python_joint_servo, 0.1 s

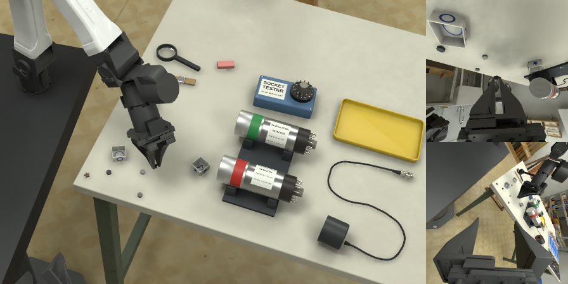R joints -9 -5 139 50 32 37, 253 -170 134, 9 84 -53, 71 32 63, 75. L joints 21 2 134 8 73 -23, 377 140 51, 42 -48 -77, 76 65 1, 10. Camera 551 -598 1175, -5 59 -81, 98 18 7
right.servo_j([-0.155, -0.079, 2.427, 0.866, 0.564, 0.644])
right.gripper.move(0.075)
left.servo_j([0.373, 0.033, 2.336, 0.137, 1.278, -0.393])
left.gripper.move(0.010)

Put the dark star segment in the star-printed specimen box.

left.servo_j([0.285, 0.121, 2.246, 0.114, 1.276, -0.369])
left.gripper.move(0.007)
